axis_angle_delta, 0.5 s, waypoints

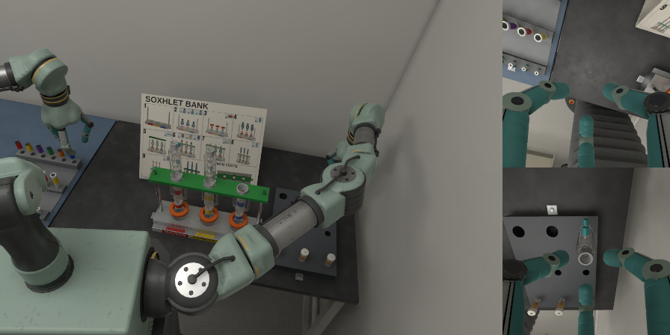R 502 -640 188, 0 0 -100, -65 -76 0, 46, tips 0 -31 146, 27 15 146, -27 15 146. L 497 158 269, 0 0 -100, 64 -77 0, 44, tips 0 30 147, 26 -15 147, -26 -15 147. Base. Camera -226 -254 1008, 67 -9 -74, -2 -99 10

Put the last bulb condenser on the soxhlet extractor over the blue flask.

right position: 0.0 0.0 -6.6; gripper: 4.5; thumb: 0.0 0.0 0.0; index: 0.0 0.0 0.0; middle: 0.0 0.0 0.0
left position: 0.0 0.0 0.0; gripper: 4.4; thumb: 0.0 0.0 0.0; index: 0.0 0.0 0.0; middle: 0.0 0.0 0.0
base: 0.0 0.0 0.0
